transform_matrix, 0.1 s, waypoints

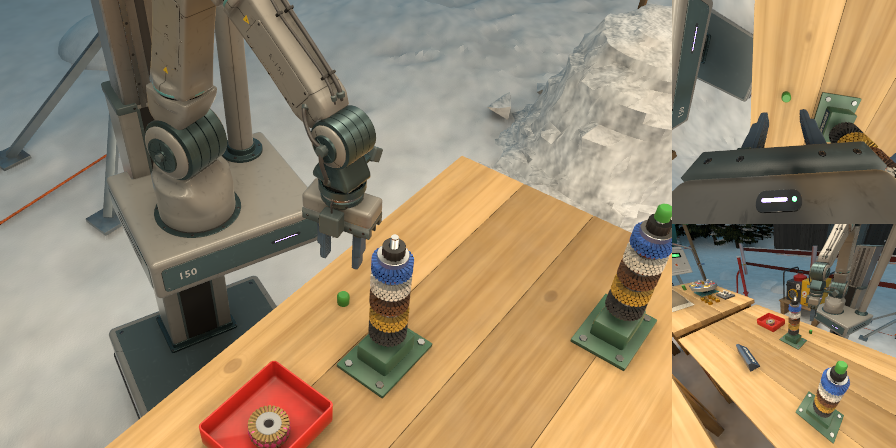R 396 126 112, -1 0 -100, 83 56 -1, 44. Camera 1070 -262 869, -65 37 -67, 49 87 0
matrix: -0.563 0.826 -0.009 0.396 0.826 0.563 0.002 0.126 0.007 -0.007 -1.000 0.112; gripper: 0.044

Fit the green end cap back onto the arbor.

matrix: -0.667 0.745 -0.002 0.399 0.745 0.667 0.003 0.131 0.003 0.001 -1.000 0.052
